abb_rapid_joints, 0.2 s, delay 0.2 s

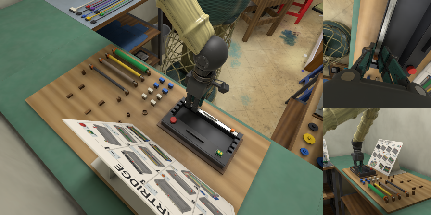R joints 116 -4 53 97 -62 -53 1, 629 226 66, 0 0 -100, 99 -15 0, 21. Torso joints 619. Camera 986 290 585, -45 -26 -85, -51 86 1
MoveAbsJ [116.2,-3.8,53.4,96.8,-62.2,-52.6,0.8], vmax, fine, tool0;
g_MoveTo 20.7;
Set_torso [619.2];

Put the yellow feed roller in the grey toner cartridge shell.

MoveAbsJ [118.3,-0.4,53.8,100.3,-62.2,-53.1,0.5], vmax, fine, tool0;
g_MoveTo 24.7;
